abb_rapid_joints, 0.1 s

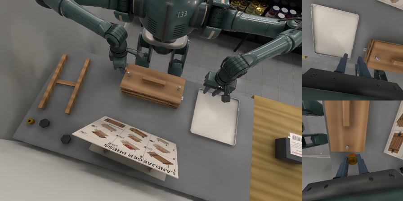R joints 125 46 -109 124 -67 83 -27, 349 -157 189, 1 0 -100, 99 17 1, 26. L joints 134 58 -121 116 -67 87 44, 387 258 201, 0 0 -100, -12 -99 0, 30. Torso joints 375. Base. Camera 729 18 835, -36 -2 -93, -20 98 6
T_ROB_R: MoveAbsJ [124.5,45.6,-108.6,124.0,-66.7,82.9,-26.5], vmax, fine, tool0;
T_ROB_R: g_MoveTo 25.8;
T_ROB_L: MoveAbsJ [133.9,57.8,-121.5,116.3,-67.1,86.9,44.4], vmax, fine, tool0;
T_ROB_L: g_MoveTo 30.4;
Set_torso [374.9];
Set_base [0.0,0.0,0.0];

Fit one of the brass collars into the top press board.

T_ROB_R: MoveAbsJ [125.4,45.5,-108.0,127.2,-65.6,81.9,-19.4], vmax, fine, tool0;
T_ROB_R: g_MoveTo 0.0;
